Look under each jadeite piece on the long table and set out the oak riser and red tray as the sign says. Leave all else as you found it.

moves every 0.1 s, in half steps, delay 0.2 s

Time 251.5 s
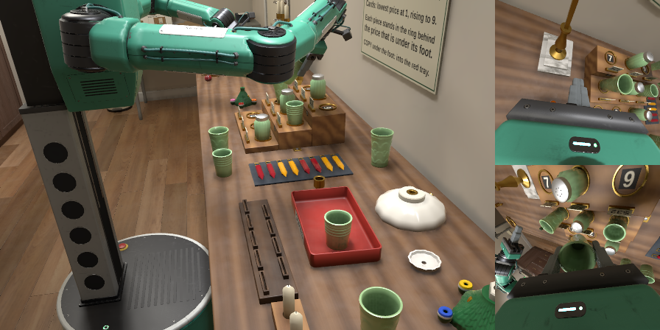C527 R535581574463581545516553417059e512546467 L514592650569571485507473404000e399535705

R441488599511512523500e499526564
R443486598513512521500e496524561
R444486594513510521500
R452486579510508518500
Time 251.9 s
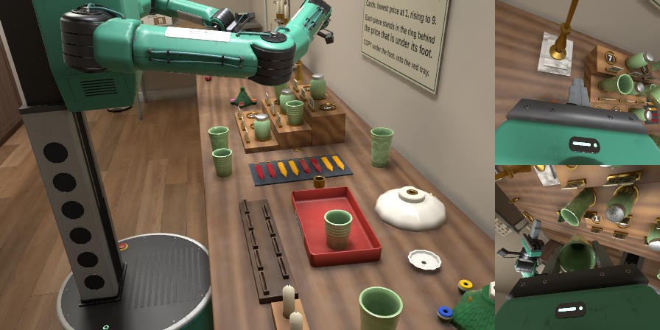C527 R523579596454571554500561421059e513551480 L514592650569571485506473404000e399535705

R464490560509508514500
R480492531
hold
hold
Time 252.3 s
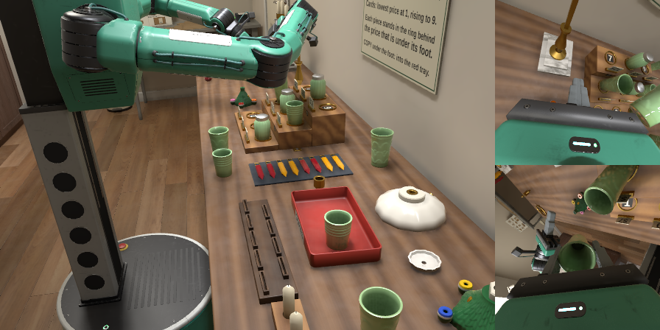C527 R513576613450560562486565425059e511555491 L514592650569571485506473404000e399535705

R499498496
R500498497499498499500
R514498497494494489500
R531496497489488477500
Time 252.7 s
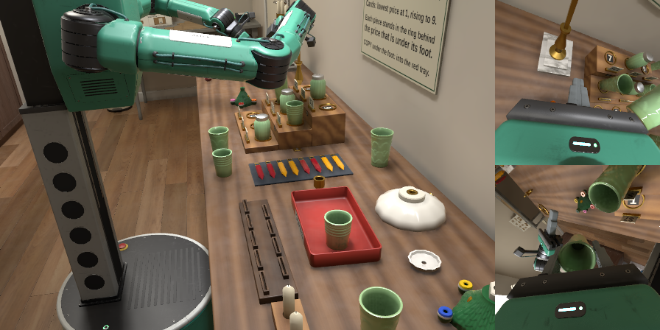C527 R513576614450559563485566426059e511556492 L514592650569571485506474404000e399535705

R541498498486486472500
R542498500486486469500
R545498497484486468500e497444540
R544496495484484468500
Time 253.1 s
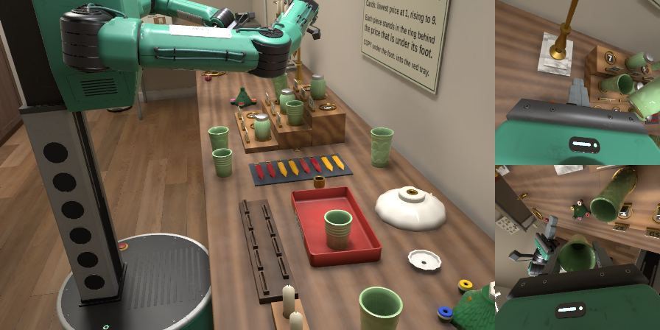C527 R518576614454570555499561421059e512549497 L514592650569571485507474404000e399535705

R545494497486484469500
R545496497486484469500
R545496497484486468500
R545498497484486468500
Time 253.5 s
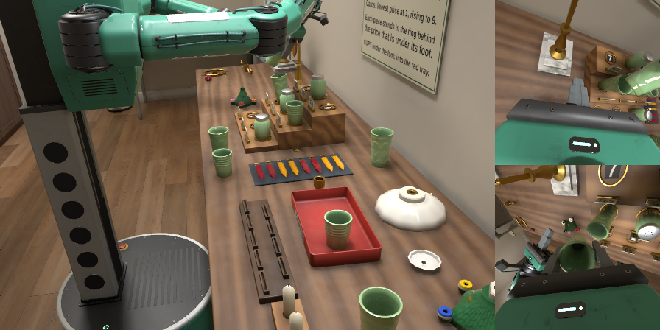C527 R528576614466584542521550416059e511539505 L514592650569571485506474404000e399535705

R545500497484484468500
R545506497483484469500
R544510498483484469500
R544514498486486469500
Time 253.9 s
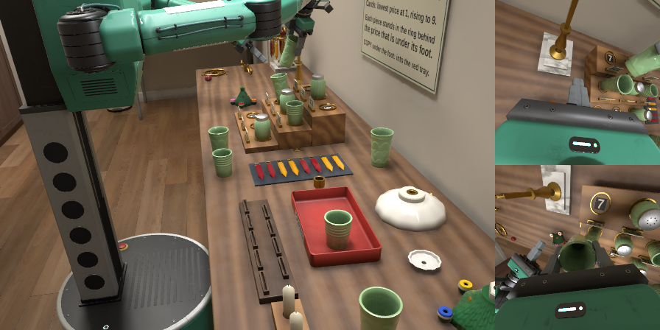C527 R540577614485595527543531415059e507530516 L514592650569571485506474404000e399535705

R542518497486486469500e483486537
R541524496486486469500
R531536497489488475500
R520550497493492484500
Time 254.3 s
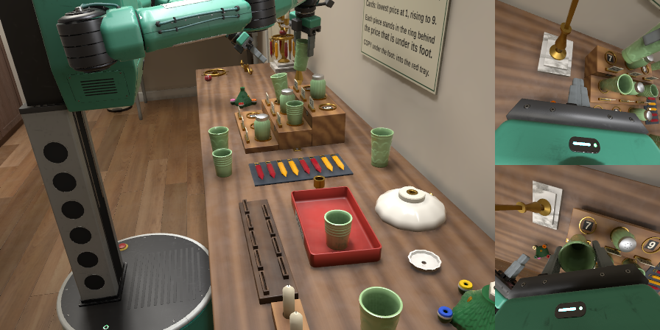C527 R548580614502599516555513418059e505528521 L514592650569571485506474404000e399535705

R508556497
R501552499500500497500
R497530497
hold
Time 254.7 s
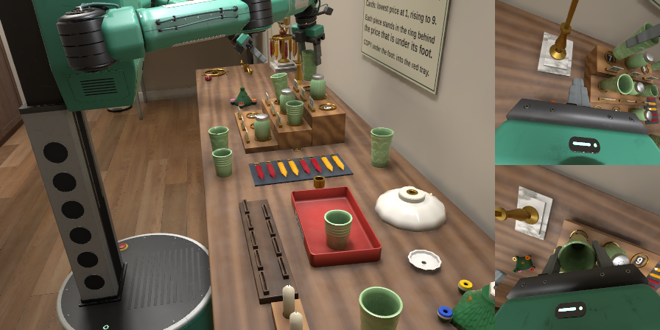C527 R554590614513599511561501421059e504531525 L514592650569571485506473404000e399535705

hold
hold
hold
hold
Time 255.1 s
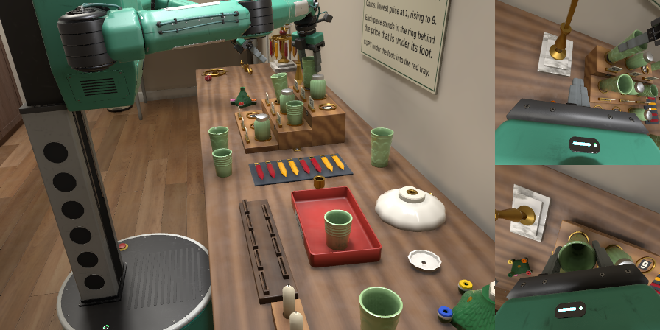C527 R554595614514598511561500421059e504534524 L514592650569571485506474404000e399535705

R497498497
R497502497
R497506497
R497508497
R497508497
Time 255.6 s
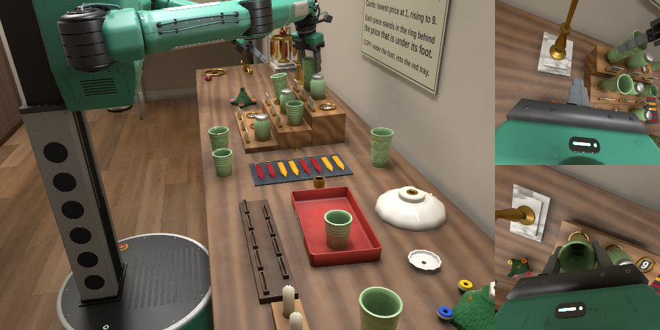C527 R554595614514598511561500421059e504534525 L514592650569571485506473404000e399535705

R497508497
R497508497
hold
R497496497
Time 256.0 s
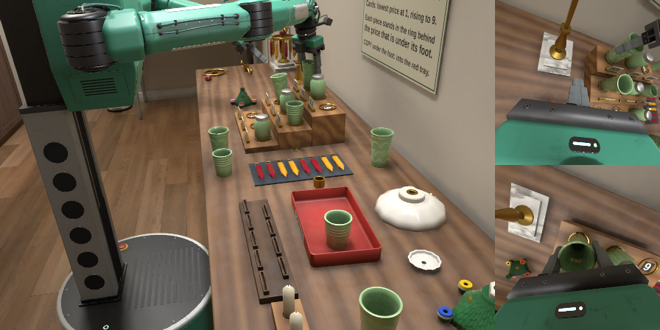C527 R554598614514598511561500421059e504535525 L514592650569571485506473404000e399535705

hold
hold
hold
hold
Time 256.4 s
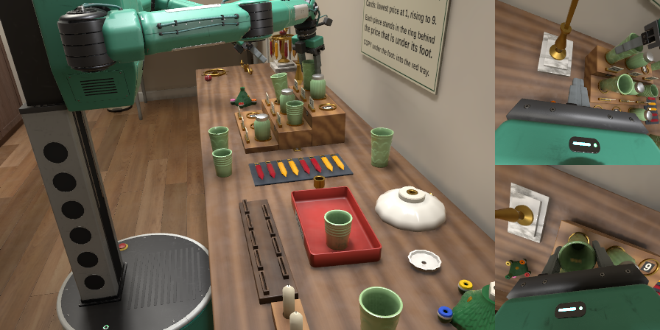C527 R554598614514598511561500421059e504536525 L515592650569571485506473404000e399535705

hold
R499498496500500500518
hold
hold
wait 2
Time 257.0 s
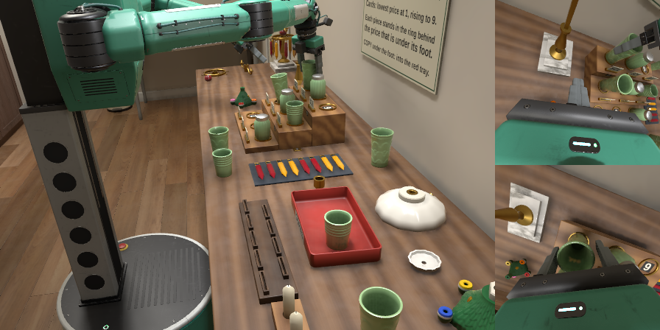C527 R554597614514598511561500421077e504536525 L514592650569571485506473404000e399535705

hold
R497470497
R497440497
R500420489
R504422476500502500500
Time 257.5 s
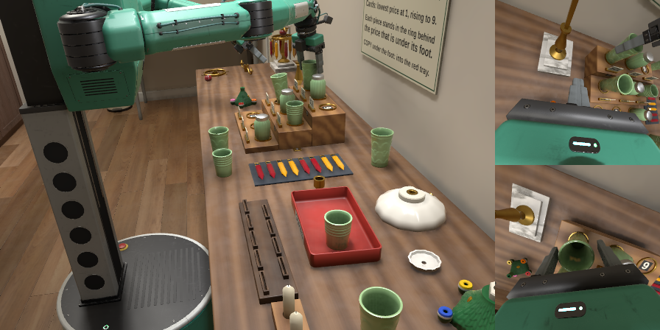C527 R554594614514598511561500421077e504535525 L515592650569571485506473404000e399535705

R518448442500508500500e517470452
R528482409500512500500e529486422
R535502391500516500500e531498406
R535508391500516500500e525502412
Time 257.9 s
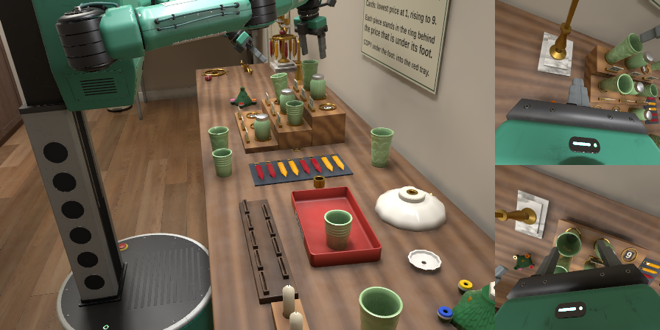C527 R556582607514598510558500419077e506527519 L514592650569571485506473404000e399535705

R535510391500514500500e519500412
R533510395500514500500
R535512394500516500500
R535518394500516500500
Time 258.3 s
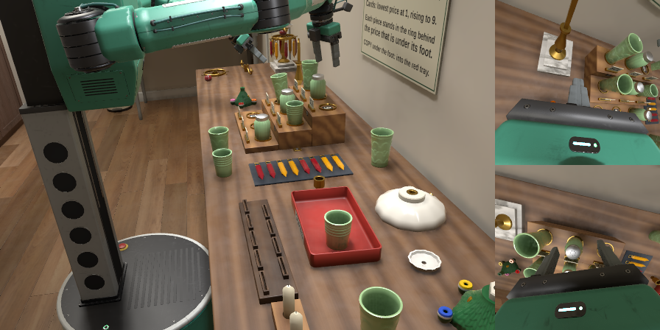C527 R565584581516598509548500412077e513526494 L514592650569571485506473404000e399535705

R533522392500514500500
R533524395500514500500e501508434
R532528397500516500500
R532530397499516501500
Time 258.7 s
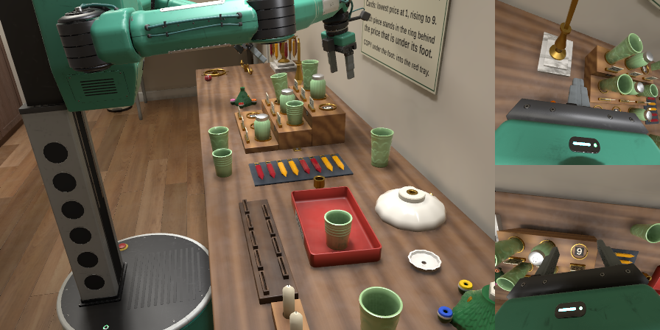C527 R572588562517598507539500408077e514529480 L514592650569571485506473404000e399535705

R533534395500514500500
R533534395500514500500
R532534397500516500500e491518449
R531532398500516500500e490514453
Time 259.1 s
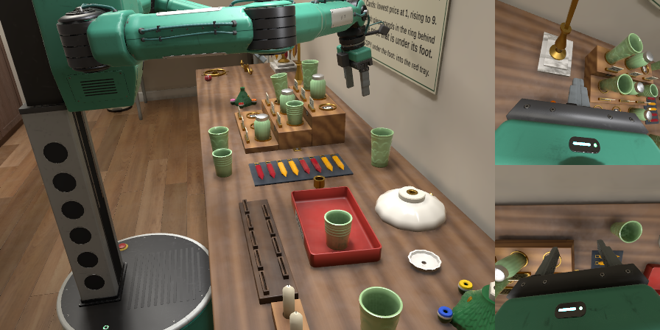C527 R579595541517598505529500404077e513532466 L514592650569571485506473404000e398535705

R533532398500514500500e488514458
R531534401500514500500
R524536425499512499500
R515536450
